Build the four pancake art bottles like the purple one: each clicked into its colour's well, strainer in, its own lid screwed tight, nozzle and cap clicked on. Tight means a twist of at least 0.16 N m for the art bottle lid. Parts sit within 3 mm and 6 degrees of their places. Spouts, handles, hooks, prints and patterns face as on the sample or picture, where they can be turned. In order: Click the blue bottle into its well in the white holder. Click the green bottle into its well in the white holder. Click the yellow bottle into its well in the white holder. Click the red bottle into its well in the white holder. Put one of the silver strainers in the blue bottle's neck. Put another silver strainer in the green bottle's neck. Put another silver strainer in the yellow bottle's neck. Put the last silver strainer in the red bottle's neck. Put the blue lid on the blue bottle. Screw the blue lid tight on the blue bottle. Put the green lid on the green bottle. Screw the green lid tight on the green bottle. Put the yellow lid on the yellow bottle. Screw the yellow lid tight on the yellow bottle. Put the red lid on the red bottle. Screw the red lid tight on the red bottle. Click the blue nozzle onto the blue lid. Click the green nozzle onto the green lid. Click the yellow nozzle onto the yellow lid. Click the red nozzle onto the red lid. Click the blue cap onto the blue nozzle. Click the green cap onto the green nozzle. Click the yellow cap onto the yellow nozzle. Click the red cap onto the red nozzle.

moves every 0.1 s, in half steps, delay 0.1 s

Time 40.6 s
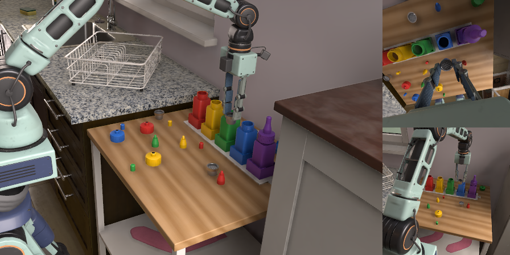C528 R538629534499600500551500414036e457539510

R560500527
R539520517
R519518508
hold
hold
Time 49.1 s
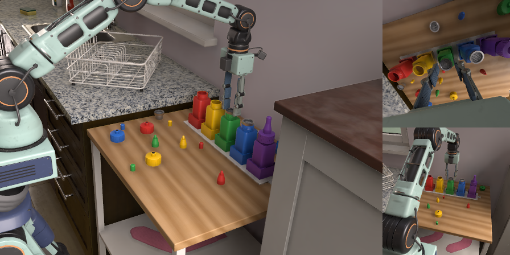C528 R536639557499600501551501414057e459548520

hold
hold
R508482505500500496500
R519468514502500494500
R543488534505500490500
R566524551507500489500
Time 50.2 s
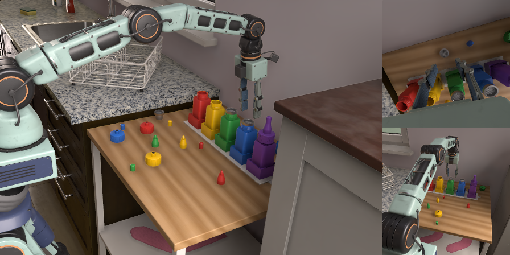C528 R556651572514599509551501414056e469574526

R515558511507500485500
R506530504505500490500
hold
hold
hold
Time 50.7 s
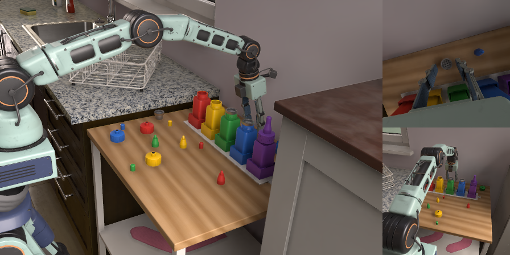C528 R559662575522597513551501414056e468572526

hold
hold
R500514500
R500526500
R500526500
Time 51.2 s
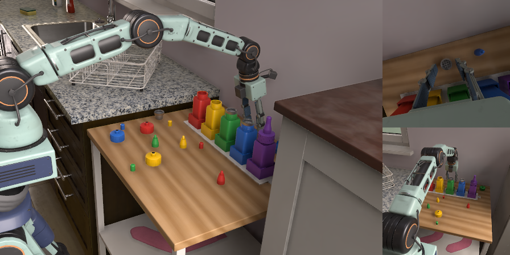C528 R559663574522597513551501414056e468572526

R500514500
hold
hold
R500500500500500500474
hold
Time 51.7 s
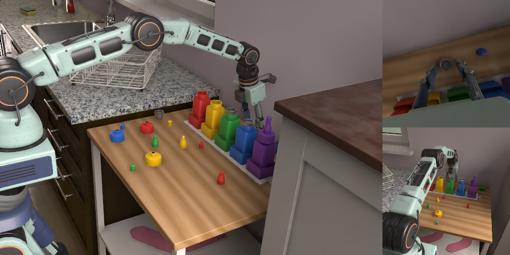C528 R559666575522597513551501414056e469574526

hold
hold
hold
hold
R500500500500500500493
R500500500500500500504
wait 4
R498482500
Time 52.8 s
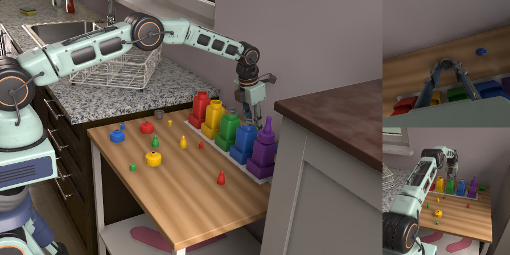C528 R559666574522597513551501414036e469574526

R498458500
R494432500
R490418501
R478410500
R468412499
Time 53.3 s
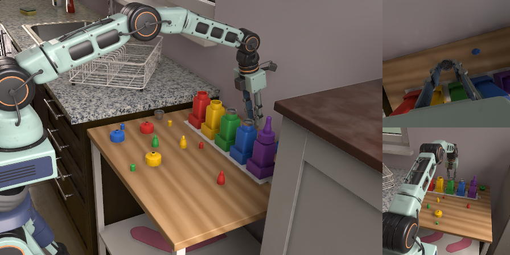C528 R557651575522597514551501414036e465562525

R452418500
R438426501
R422442502e434414499
R413458503
R411470503
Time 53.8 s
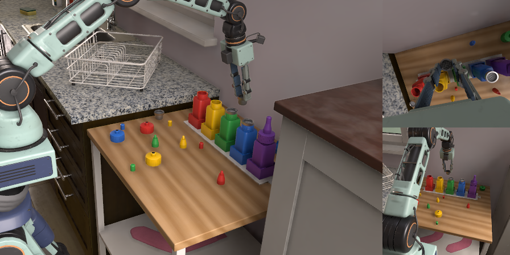C528 R541631575522597514551501414036e449539523

R418482501
R436502501
R458518503
R482516501
hold
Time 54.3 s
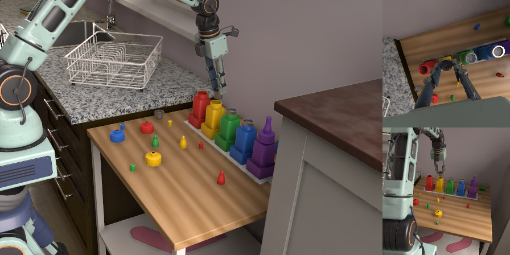C528 R524631575522597513551500414036e439530522

R500500500
hold
hold
hold
R500510502
R500520502
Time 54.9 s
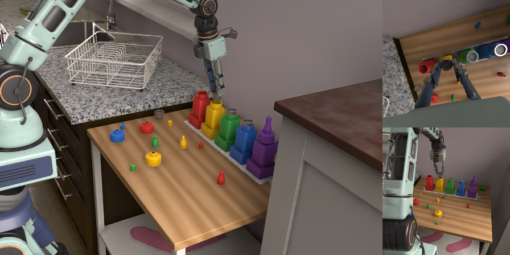C528 R524631575522597513551500414036e440531522

R500530502
R500532500
R500526500
R500516500500502500520
hold
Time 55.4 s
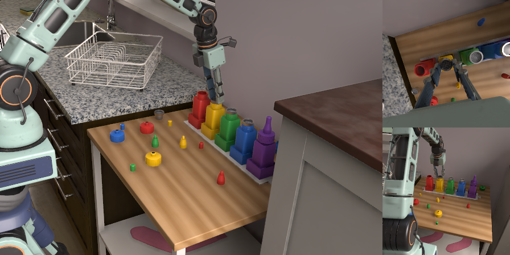C528 R524638575522597513551500414036e441533524

R500502500500500500500
R500500500
hold
hold
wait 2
R498486502500504500500
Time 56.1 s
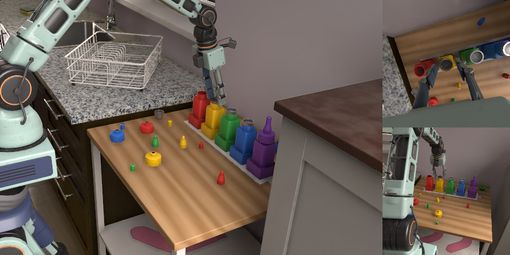C528 R524639575522597513551500414056e441533524

R492474505502510502500
R475474516504518506500
R458482527503528510500
R443494538501534510500
R435504541501534510500
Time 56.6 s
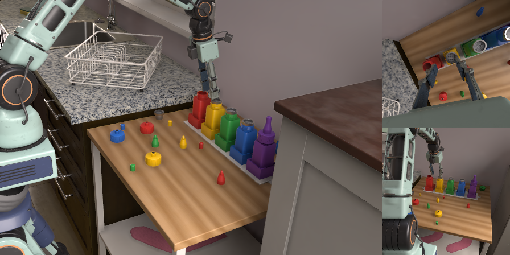C528 R515633581518598511532505405056e436531526

R435512541501534510500
R434516543503534510500
R434520543501534510500
R435520541501534510500
R437524541501534508500
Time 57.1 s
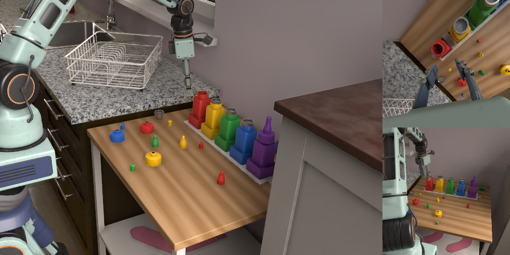C528 R499637591513599508503507400056e430531533

R439528539499534508500
R439534539499534508500
R443538538499536508500
R447546534499534508500
R453554530499534508500
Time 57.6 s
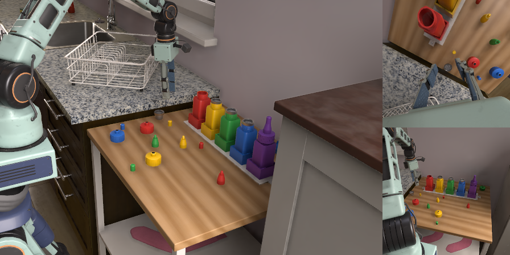C528 R482646601507600504470506405056e423535541

R464558523499534508500
R477554516499534508500
R487548509497536508500
R494536504498532506500
R498520500500520504500
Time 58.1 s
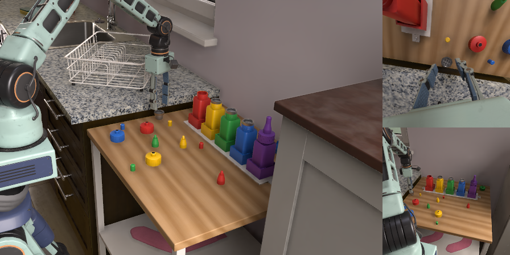C528 R475660606501600500441501420056e422544550

hold
hold
hold
hold
hold
R500512500
